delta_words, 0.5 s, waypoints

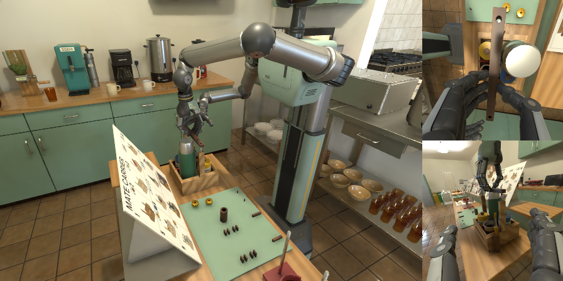R -74 494 1083, -8 3 -100, -100 1 8, 126, tips 0 -75 145, 23 74 147, 0 74 147, -23 74 147. L -87 438 877, 10 99 4, -90 10 -43, 11, tips 0 15 144, 23 -14 146, 0 -14 146, -23 -14 146. Base. Camera 682, 0 48 88, 100 0 0

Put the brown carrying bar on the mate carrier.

R right 0 L right 1 down 12 close 11t500480491i500512495m500512495r500512496 B500500500
